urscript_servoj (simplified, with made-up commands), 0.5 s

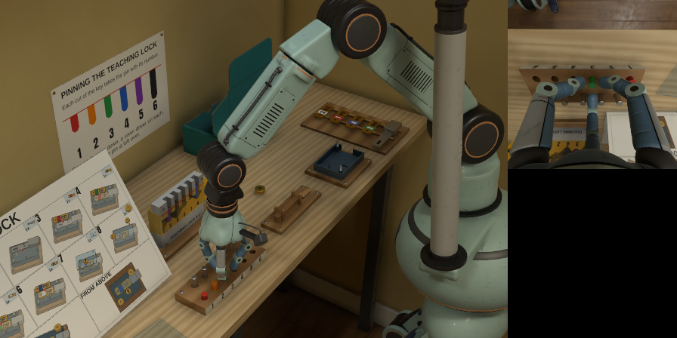R joints -56 36 98 -9 42 1, 276 438 52, 0 0 -100, 48 88 0, 24, tips 0 -20 147, 17 10 147, -17 10 147. Torso joints 285. Base. Camera -445 1345 1101, 48 -67 -57, -81 -58 0
servoj([-0.9824, 0.6269, 1.7084, -0.1542, 0.7394, 0.0215])
rq_move(212)
set_thumb([0.000, -0.020, 0.147])
set_index([0.017, 0.010, 0.147])
set_middle([-0.017, 0.010, 0.147])
set_torso([0.285])
set_base([0.000, 0.000, 0.0000])

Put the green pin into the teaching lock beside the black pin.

servoj([-0.9788, 0.6485, 1.7124, -0.1596, 0.7136, 0.0248])
rq_move(217)
set_thumb([0.000, -0.019, 0.147])
set_index([0.017, 0.009, 0.147])
set_middle([-0.016, 0.009, 0.147])
